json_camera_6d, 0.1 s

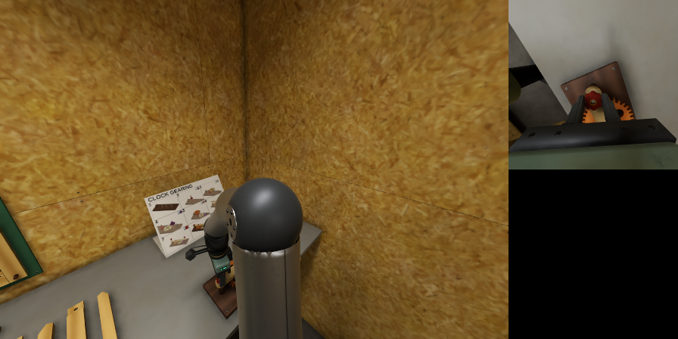R -122 393 615, 0 94 34, -46 -30 84, 32. Base. Camera 671, 0 -94 -34
{"arm": {"position": [-0.122, 0.393, 0.615], "rotation": [-0.890, 0.156, -0.429, -0.456, -0.303, 0.837], "gripper": 0.032}, "base": [0.000, 0.000, 0.000]}

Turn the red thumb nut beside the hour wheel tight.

{"arm": {"position": [-0.120, 0.393, 0.615], "rotation": [-0.999, -0.014, 0.035, 0.038, -0.340, 0.940], "gripper": 0.026}, "base": [0.000, 0.000, 0.000]}
